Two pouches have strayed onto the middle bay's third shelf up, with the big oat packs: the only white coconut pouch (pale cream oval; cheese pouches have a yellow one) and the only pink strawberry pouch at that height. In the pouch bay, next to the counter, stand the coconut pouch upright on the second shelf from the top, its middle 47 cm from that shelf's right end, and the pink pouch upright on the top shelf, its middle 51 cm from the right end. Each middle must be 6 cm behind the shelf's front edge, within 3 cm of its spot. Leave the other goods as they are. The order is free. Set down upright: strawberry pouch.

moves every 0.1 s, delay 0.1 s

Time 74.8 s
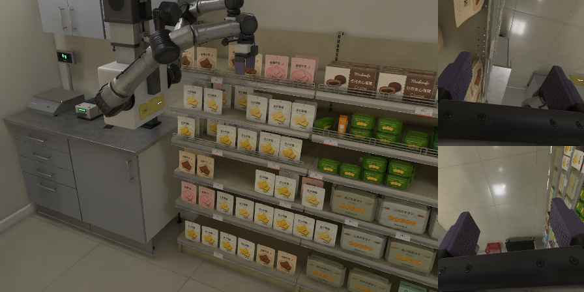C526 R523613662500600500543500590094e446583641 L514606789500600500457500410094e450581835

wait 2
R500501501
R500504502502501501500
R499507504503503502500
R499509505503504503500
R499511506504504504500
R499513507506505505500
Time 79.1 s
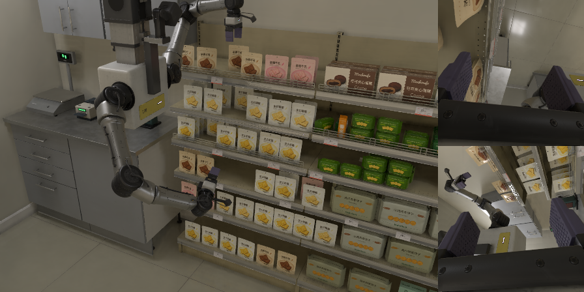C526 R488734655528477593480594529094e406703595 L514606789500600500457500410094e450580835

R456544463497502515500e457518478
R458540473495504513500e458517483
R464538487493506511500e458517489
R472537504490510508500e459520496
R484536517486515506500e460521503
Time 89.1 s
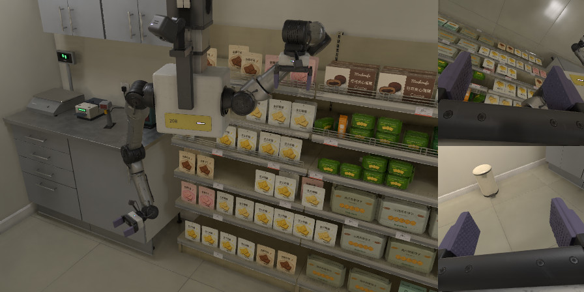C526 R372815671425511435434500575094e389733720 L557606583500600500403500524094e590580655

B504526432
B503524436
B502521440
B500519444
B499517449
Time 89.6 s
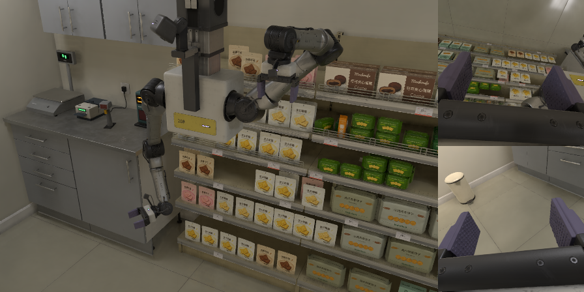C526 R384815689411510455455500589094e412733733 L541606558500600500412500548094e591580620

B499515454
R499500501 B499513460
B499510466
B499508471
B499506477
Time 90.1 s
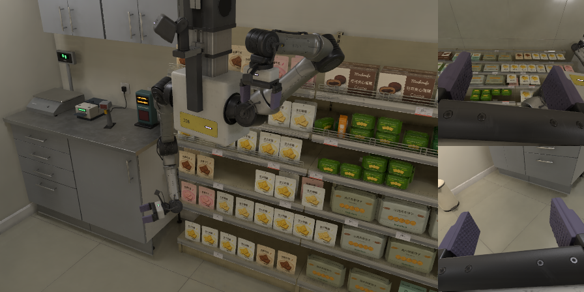C526 R394815701405510471470500596094e429733740 L528606546500600500421500561094e587580599

B499505483
B499503489
B499502494
B500501496
B500502493
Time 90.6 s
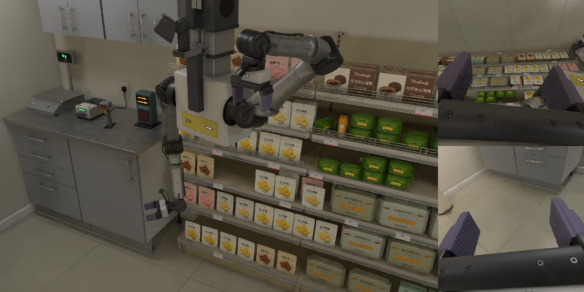C526 R397815706403510476476500597094e435733742 L522606543500600500425500566094e584580592

B499504487
B498506481
B498508474
B497510468
B496512463
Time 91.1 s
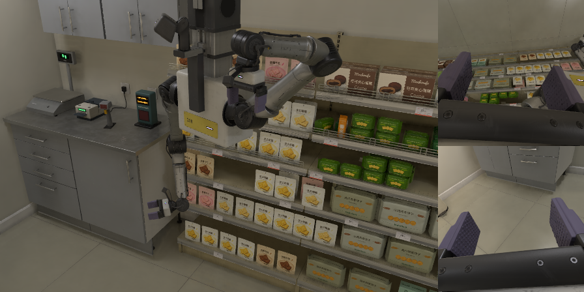C526 R401815710402510482482500598094e441733744 L517606540500600500429500570094e582580586

B495515458
B494517452
B493518447
B491520442
B489522438
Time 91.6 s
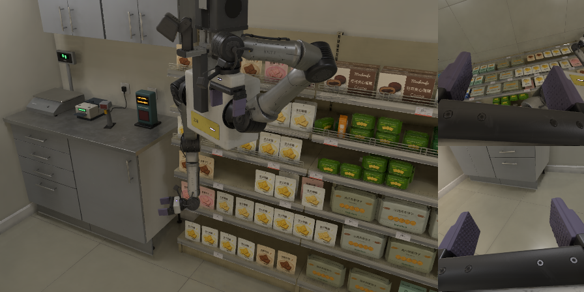C526 R416815720401510498498500600094e461733747 L502606534500600500441500581094e574580569

B487524434
B485525430
B482526426
B479526423
B476527420
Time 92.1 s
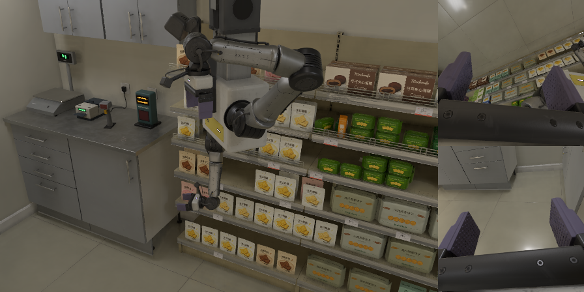C526 R445815733403510523523500597094e495733748 L482606531500600500463500593094e559580546

B474527418
B471526416
B469525415
B467524414
B465521414
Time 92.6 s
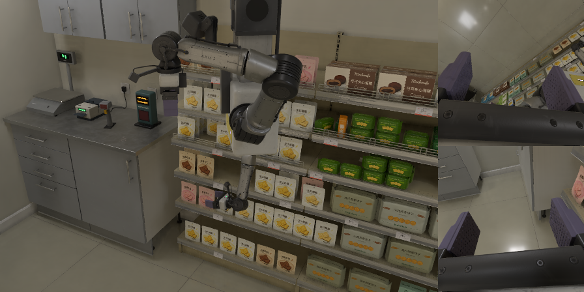C526 R488815741415510551552500586094e540733740 L461606537500600500493500600094e540580529

B464518414
B463516414
B462514414
B463511415
B464508417
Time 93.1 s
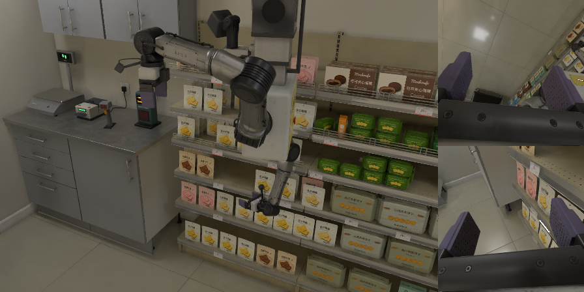C526 R537815740436510576576500565094e587733722 L448606555500600500525500597094e519580522

B465506420
B467503422
B469501425
B471500427
B473498431
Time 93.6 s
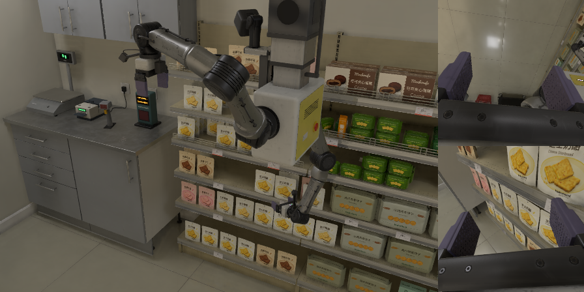C526 R583815731461510591592500539094e625733700 L443606581500600500553500585094e502580528

B476496435
B479496440
B481496445
B484495450
B486495455
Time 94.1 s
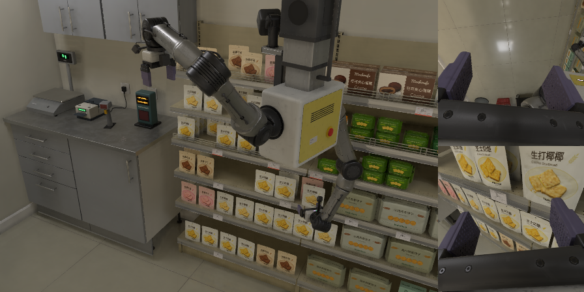C526 R617815718483510598599500517094e650733678 L445606606500600500571500570094e490580541

B488496460
B490497465
B493497471
B495497477
B496498483
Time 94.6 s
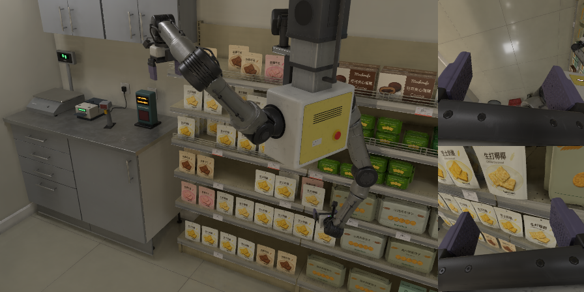C526 R635815709498511599600500502094e662733665 L449606622500600500581500559094e484580551

B497499489
hold
hold
hold
hold
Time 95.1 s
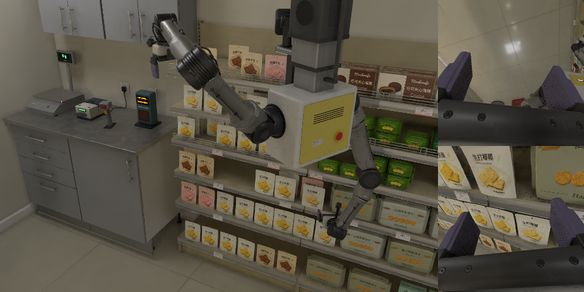C526 R639815707501510599600500499094e665733661 L450606626500600500583500556094e482580554

hold
hold
R500504500e500504500 L500504500e500504500
R500510500e500510500 L500510500e500510500
R500513500e501513500 L500513500e500514500
R500510500e501510500 L500510500e500510500
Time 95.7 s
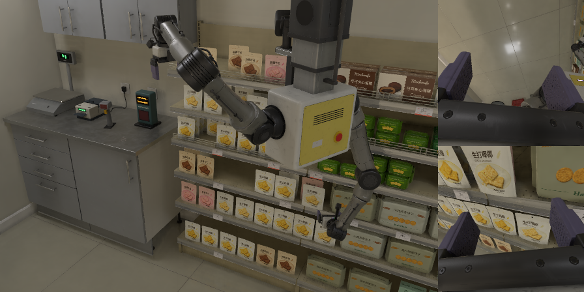C526 R639817707501510599600500499094e664735661 L450608626500600500583500556094e482582554

hold
L500500500
hold
hold
R495500515500499500500
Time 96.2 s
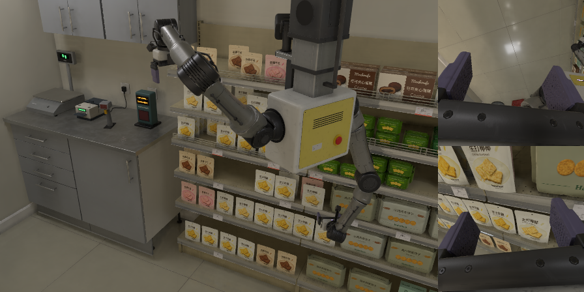C526 R639820707501510599600500499094e664737661 L450611626500600500583500556094e483585554

R491500530500498500500
R489499539500498500500
R489499537500497500500
R489500535500497500500
R490500534500498500500
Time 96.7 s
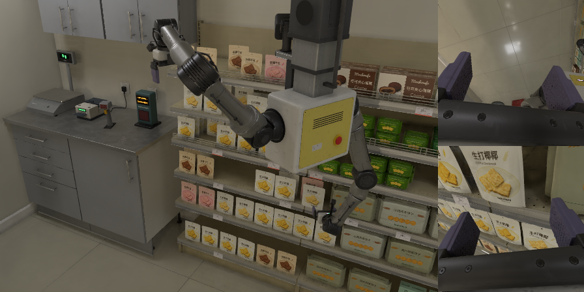C526 R635820723497510599600500503094e663738669 L450611626500600500583500556094e482585554

R493500522
hold
hold
hold
R498499516500499500500
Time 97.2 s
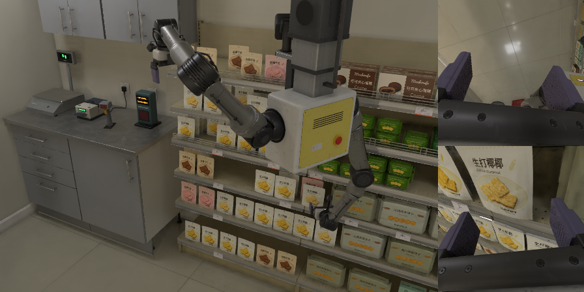C526 R633820730496510599600500504094e662738674 L450611626500600500583500556094e482585554

R496499531
R496498538
R497499533
R498500525
R498501520
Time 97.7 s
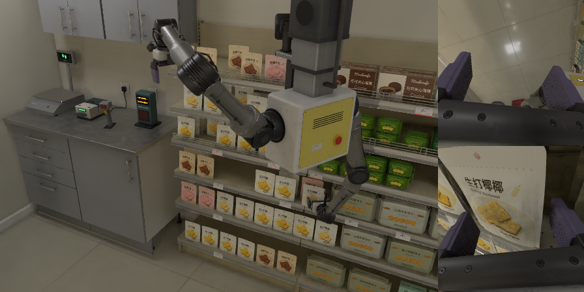C526 R632819745495510599600500505094e659738681 L450611626500600500583500556094e482585554

R499500512
R499500503
hold
R500500499500500500460
R500500500500500500460
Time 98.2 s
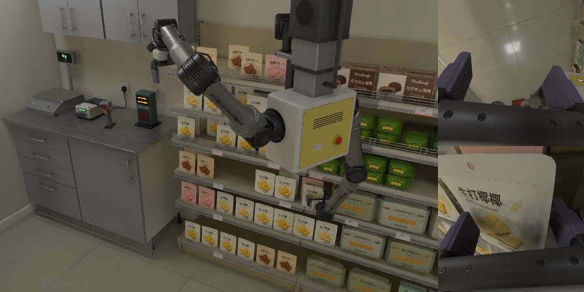C526 R632819750495510599600500505094e657738684 L450611626500600500583500556094e482585554

R500500500500500500460
hold
R499500500500500500460
R500500500500500500460
R500500500500500500490
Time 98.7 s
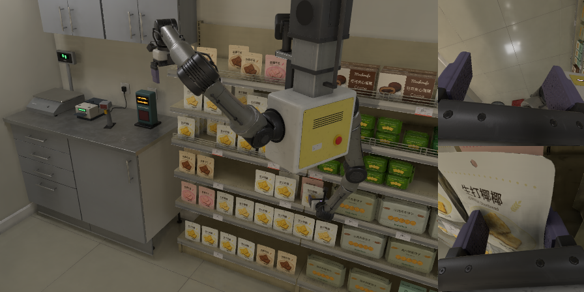C526 R631819750495510599600500505062e657738684 L450611626500600500583500556094e482585554

R500500500500500500490
R500500500500500500490
R500500500500500500490
R500500500500500500490
R500500500500500500490
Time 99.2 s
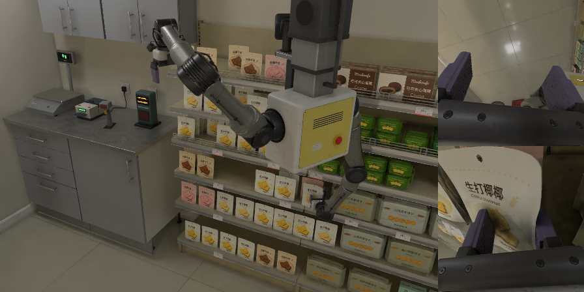C526 R631819750495510599600500505045e657738684 L450611626500600500583500556094e482585554

R500500500500500500490
R500500500500500500490
R500500500500500500490
R500500500500500500490
R501500500500500500490
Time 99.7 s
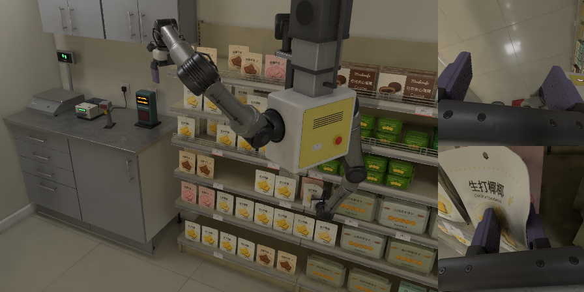C526 R631819750495510599600500505035e657738684 L450611626500600500583500556094e482585554

R501500500500500500490
R500500500500500500490
R500500500500500500490
R500500500500500500490
R500500500500500499490
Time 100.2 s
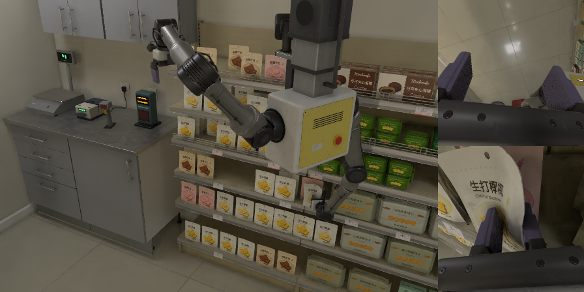C526 R631819750495510599600500505023e657738684 L450611626500600500583500556094e482585554

R500500500500500499490
R500500500500500500491
R500500500500500500494
R500500500500500500495
hold
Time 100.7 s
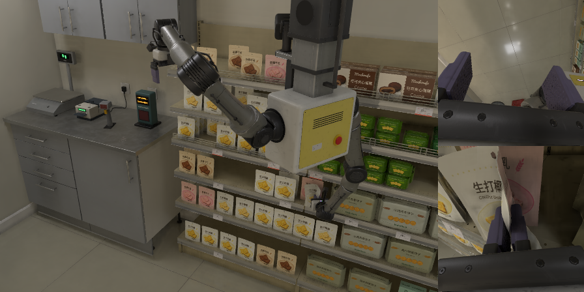C526 R632819750495510599600500505005e657738684 L450611626500600500583500556094e482585554

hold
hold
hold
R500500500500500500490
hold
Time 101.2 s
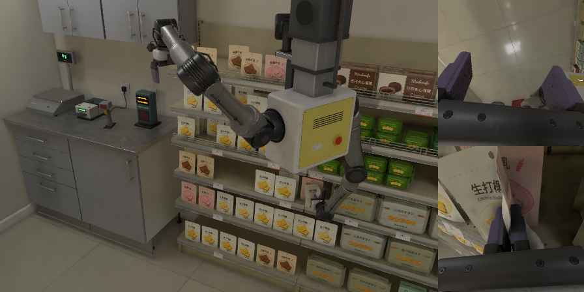C526 R631819750495510599600500505004e657738684 L450611626500600500583500556094e482585554

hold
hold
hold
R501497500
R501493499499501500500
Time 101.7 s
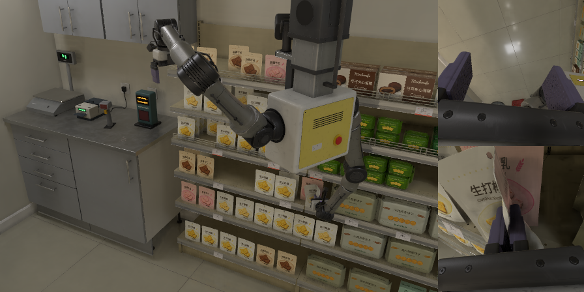C526 R631819750495510599600500505004e657738684 L450611626500600500583500556094e482585554

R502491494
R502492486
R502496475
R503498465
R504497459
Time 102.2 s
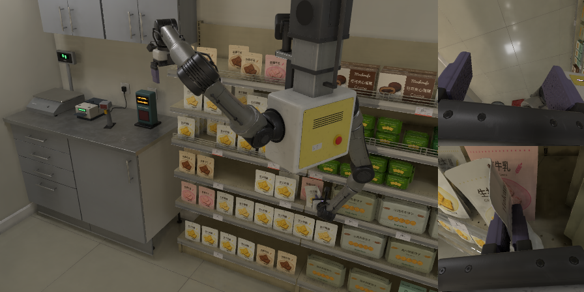C526 R632816742496511599600500504008e664736681 L450611626500600500583500556094e482585554

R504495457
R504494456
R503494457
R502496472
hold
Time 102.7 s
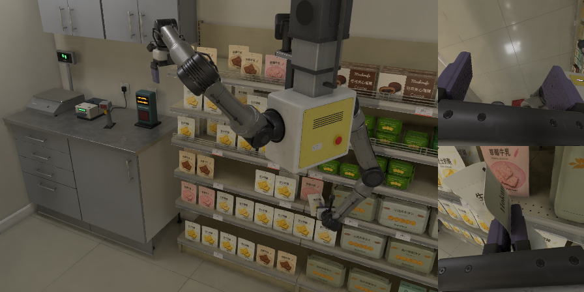C526 R633813719496512599600500504003e671735669 L450611626500600500583500556094e482585554

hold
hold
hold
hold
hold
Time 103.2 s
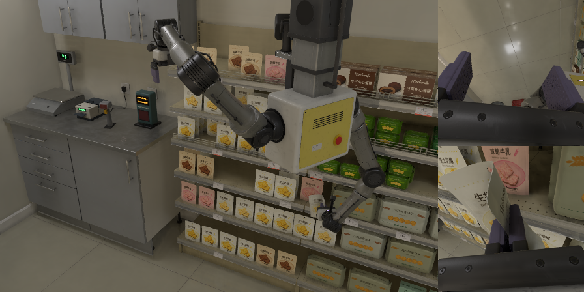C526 R633813718496511599600500504002e671734668 L450611626500600500583500556094e482585554

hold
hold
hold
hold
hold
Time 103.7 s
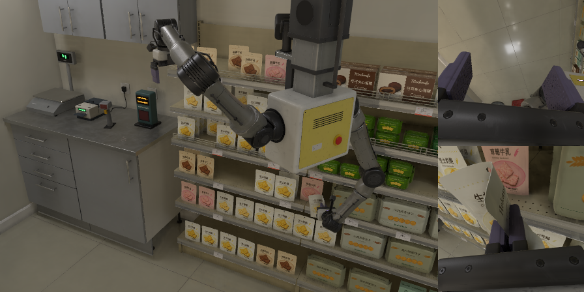C526 R633813719496511599600500504002e671734668 L450611626500600500583500556094e482585554

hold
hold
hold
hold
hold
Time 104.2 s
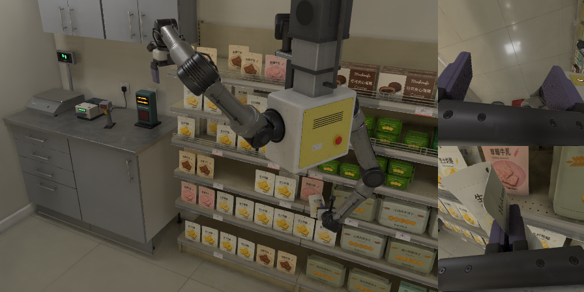C526 R633813719496511599600500504002e671734668 L450611626500600500583500556094e482585554

R485485507501500501500
R469471514
R462464519501500502500
R463464518
R464464517501499501500
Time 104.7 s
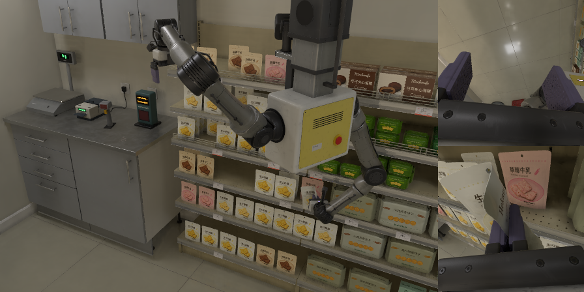C526 R621801725496510599600502504002e673733670 L450611626500600500583500556094e482585554

R463464517501499501500
R462464518502500502500
R463464517
R463464517501500501500e489505512
R463465517501500501500
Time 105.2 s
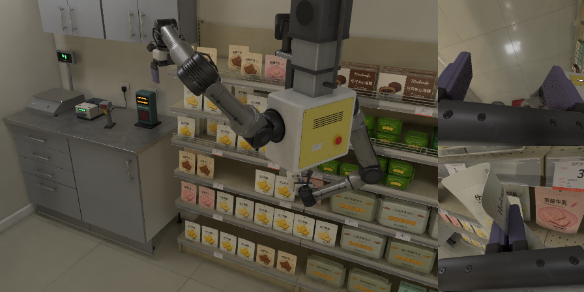C526 R602782735496509600600504504002e672734674 L450611626500600500583500556094e482585554

R463465518501500502500
R463465517
R463464517501499501500
R463464517501499501500
R463465517501500502500
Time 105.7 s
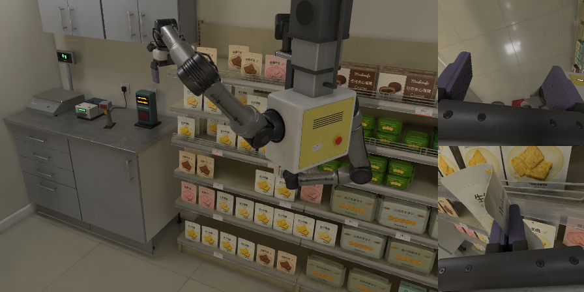C526 R582763745495507600600506505002e662737680 L450611626500600500583500556094e483585554

R463465517501500502500
R463464518
R464464518501500501500
R463464517501500502500e465502518
R463465516501500502500
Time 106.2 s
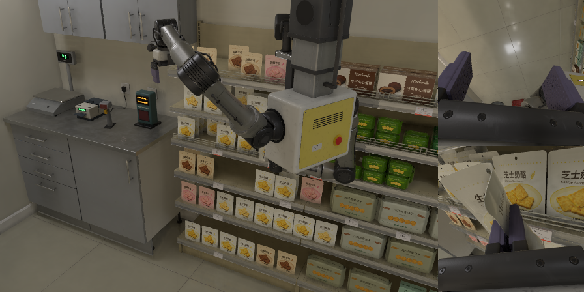C526 R563744756495506600600508504002e646741687 L450611626500600500583500556094e483585554

R463465517
R463465517501500501500
R463464517501500502500
R464464517
R464465517501499501500
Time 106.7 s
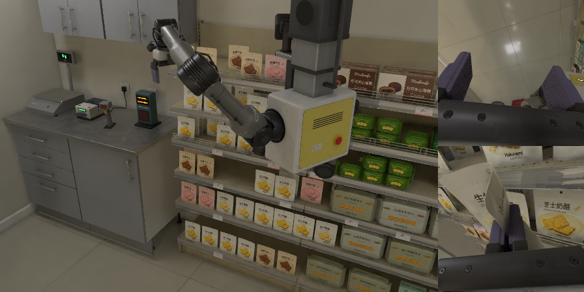C526 R543725766495504600599511504002e625740698 L450611626500600500583500556094e483585554

R463465517501499501500
R463465518501500502500
R464466519
R469471525
R474478533
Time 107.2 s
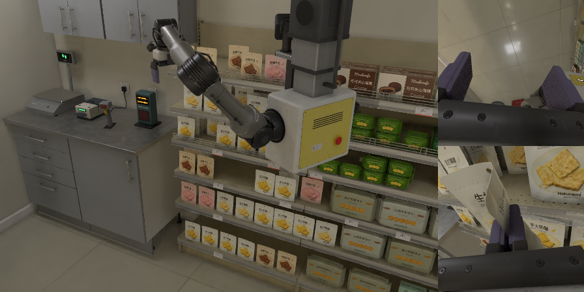C526 R524706777495502600599513505002e603732707 L450611626500600500583500556094e483585554

R481486541
R487492545
R496497544
R502500541
R506502538
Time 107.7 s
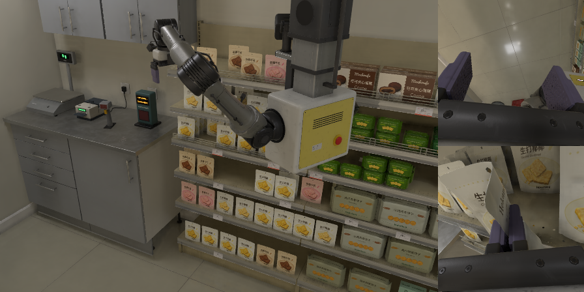C526 R518701799495502600599513505002e592720719 L450611626500600500583500556094e483585554

R507503535
R506506526
R504508516
R502506507
R501502502500500501500
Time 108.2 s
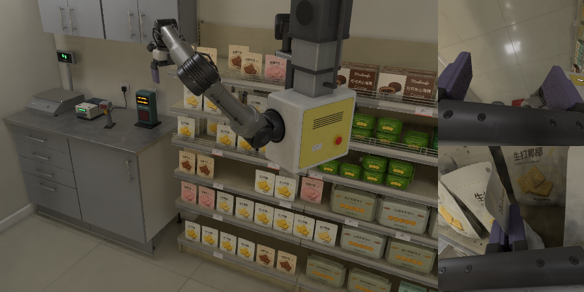C526 R521703812495502600599513505002e593715726 L450611626500600500583500556094e483585554

hold
hold
hold
hold
hold
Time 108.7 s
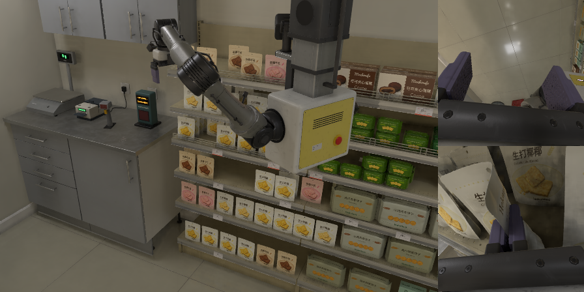C526 R521703813495502600599514505003e593715726 L450611626500600500583500556094e483585554

hold
hold
hold
hold
hold
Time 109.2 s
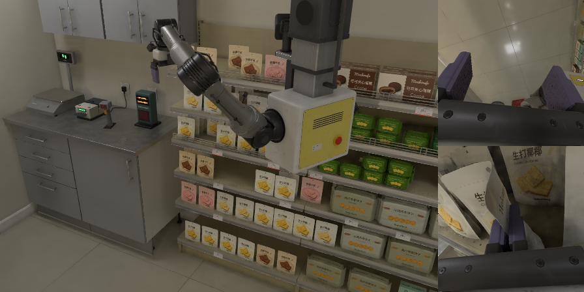C526 R521703813495502600599514505002e593715726 L450611626500600500583500556094e483585554

hold
hold
hold
hold
hold
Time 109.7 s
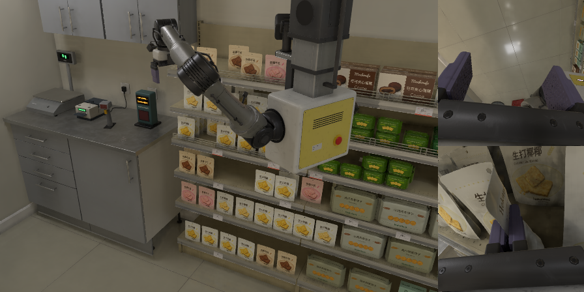C526 R521703813495502600599514505002e593715726 L450611626500600500583500556094e483585554

hold
hold
R500500500500500500539
hold
hold
hold
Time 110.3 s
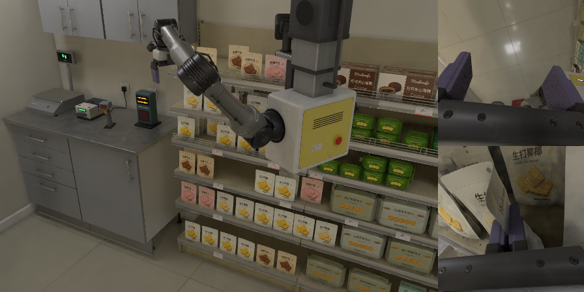C526 R521703813495502600599514505006e593715726 L450611626500600500583500556094e483585554

hold
hold
hold
hold
R500500496
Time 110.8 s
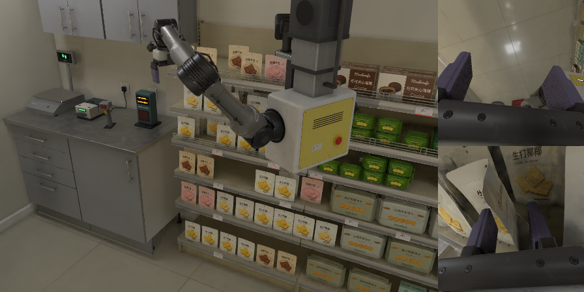C526 R521703813495502600599514505042e593715726 L450611626500600500583500556094e483585554

R501499485
R502498473
R503498467
R504498465500500500508
R504498460
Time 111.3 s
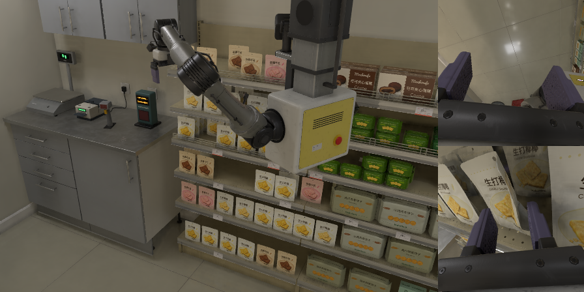C526 R521702801494503600599514505042e595720721 L450611626500600500583500556094e483585554

R504499454500500500540
R504501451500500500540
R505501457500501500540
R503500476501501500537
R500499493
